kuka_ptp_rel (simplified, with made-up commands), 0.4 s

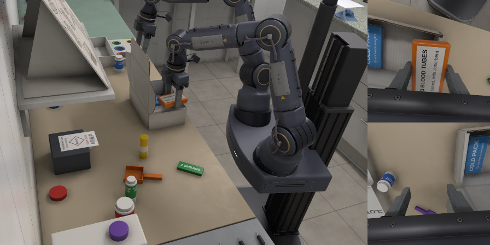R joints -14 24 -32 73 -2 72 -32, 531 -343 181, 17 5 -98, -28 96 0, 65. L joints -61 43 -33 84 6 70 55, 426 -56 119, 0 1 -100, -41 91 0, 57. Torso joints 399. Base. Camera 618 1041 826, -18 -79 -59, -98 14 11

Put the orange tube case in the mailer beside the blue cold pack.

R: PTP_REL {A1 -0.08, A2 -0.06, A3 -0.01, A4 0.07, A5 -0.06, A6 -0.02, A7 0.06}
L: PTP_REL {A1 0.98, A2 5.01, A3 2.99, A4 -6.99, A5 0.25, A6 2.33, A7 -2.73}
L: GRIP(50.7)
